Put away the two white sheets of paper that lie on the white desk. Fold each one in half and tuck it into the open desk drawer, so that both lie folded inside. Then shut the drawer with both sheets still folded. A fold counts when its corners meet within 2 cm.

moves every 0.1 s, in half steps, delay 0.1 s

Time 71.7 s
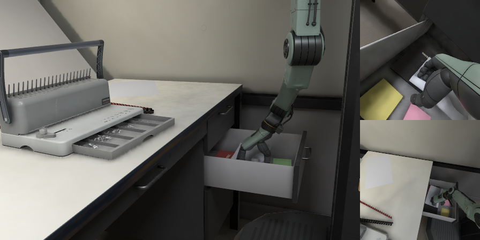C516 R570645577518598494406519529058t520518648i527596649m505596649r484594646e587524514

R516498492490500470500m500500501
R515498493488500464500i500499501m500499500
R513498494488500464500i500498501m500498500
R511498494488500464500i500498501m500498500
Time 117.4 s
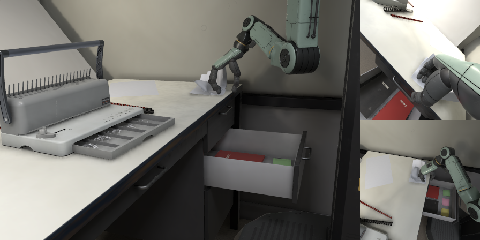C516 R544571607508600499402508516041t520526648i527586650m505585649r484587645e588532527

Ri499501501
hold
hold
Ri500502500
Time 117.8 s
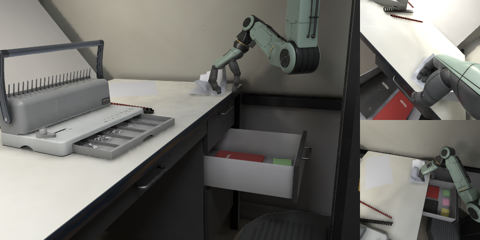C516 R544571607508600499402508516041t520526648i527585650m505587650r484587646e588532527

hold
R501498502
R503478501499502498500
R505458503500504500500
R508446504502504499500i501500500m500499500
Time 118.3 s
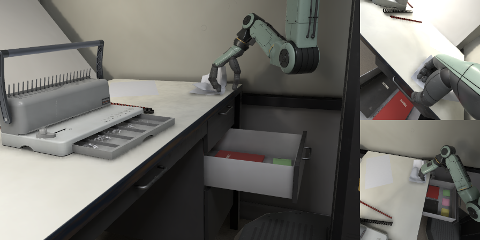C516 R544566607508600498402508517042t520526648i527587650m505587650r484587646e588532528

R509444508499504498500
R509446520499506498500i500499500
R511452539499506498500
R513462559499506496500
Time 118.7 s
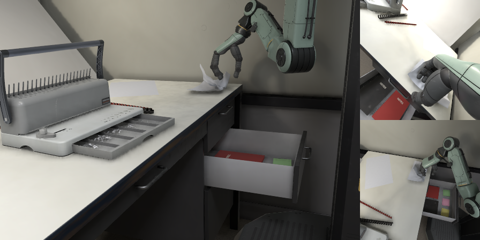C516 R547554612509600499403509521041t520526648i527586650m505586650r484587646e586532536

R514472573498506494500
R515478577498506494500
R514482575499506496500
R515488573499504496500
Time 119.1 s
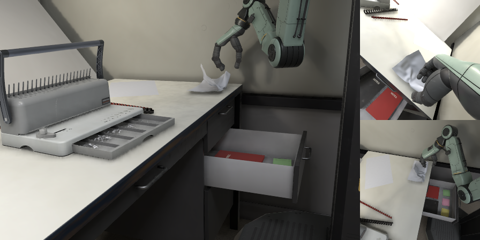C516 R550549629513599496404513526041t520526648i527586650m505586650r484587646e584529553

R516494568
R514498554
R509500535
R503498516
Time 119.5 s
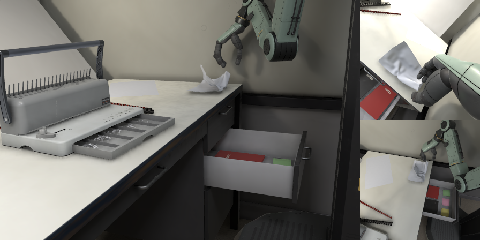C516 R553548641514599496405514526041t520526648i527586650m505586650r484587646e584526564

hold
R499500498
hold
hold
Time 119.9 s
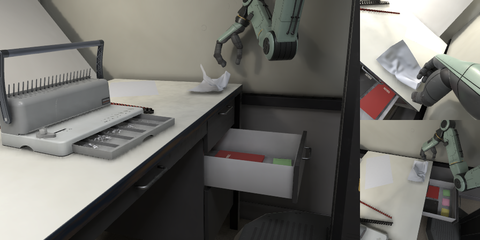C516 R553548641514599496405514526041t520526648i527586650m505586650r484587646e584526564

R505518496501504504500
R510536492502506506500
R514546491502506506500
R513546494502506506500
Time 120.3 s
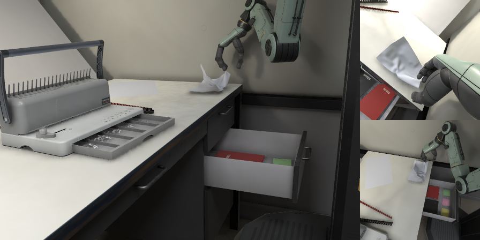C516 R555555640510599497405511530041t520526648i527586650m505586650r484587646e585528559

R511542496501506504500
R509538501503506501500
R506536504
R505534503500504500500
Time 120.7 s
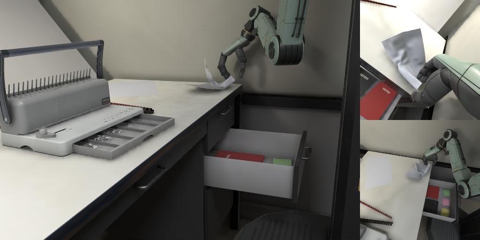C516 R557564640508600497406509534041t520526648i527586650m505586650r484587646e586529554

R505528503500504500500
R503524503
R503522503500502500500
R503520503
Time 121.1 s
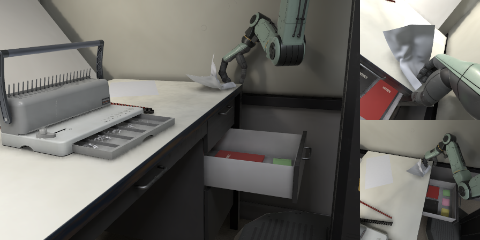C516 R557570641508600497407509536041t520526648i527586650m505586650r484587646e587529553

R503512501502502499500
hold
Ri500501500
hold
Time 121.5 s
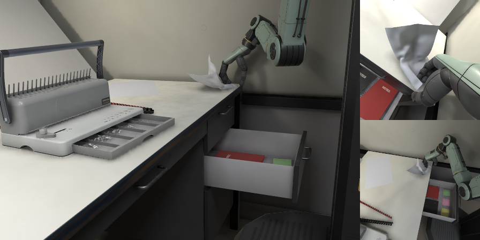C516 R558571641508600498407508537041t520526648i527586650m505586650r484587646e587529552

hold
R493502504499492498500
R484502508499484498500
R473502513500478500500
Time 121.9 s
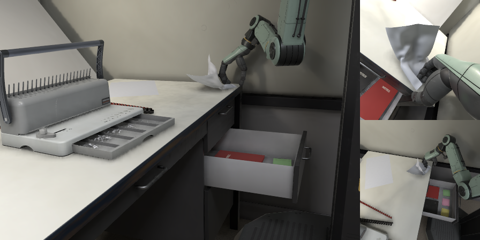C516 R556571642508600498405509531041t520526648i527585650m505586650r484587646e586529555

R467502515500474500500
R465502516500472500500i501502500
R465498514500472500500i501503500
R472484511499480498500
